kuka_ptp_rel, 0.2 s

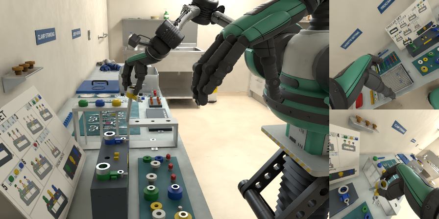R joints 128 39 -119 116 71 -97 126, 484 -195 266, 17 -9 -98, 57 -80 17, 24, tips 15 26 125, 24 64 126, 6 65 125, -10 42 56, -22 42 51. L joints 91 90 -45 137 95 -95 48, 324 275 378, 0 0 -100, -100 0 0, 96, tips 15 12 123, 21 -106 124, 4 -106 125, -13 -107 122, -28 -104 102. Torso joints 343. Base. Camera 476 653 483, -11 -94 -32, -99 11 2

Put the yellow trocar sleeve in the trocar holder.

R: PTP_REL {A1 -0.46, A2 -3.23, A3 0.69, A4 2.36, A5 -5.52, A6 3.94, A7 -2.67}
R: GRIP(9.3)
L: PTP_REL {A1 -0.13, A2 0.09, A3 -0.13, A4 0.16, A5 -0.12, A6 0.20, A7 0.06}
SET_torso({t1 1.2})
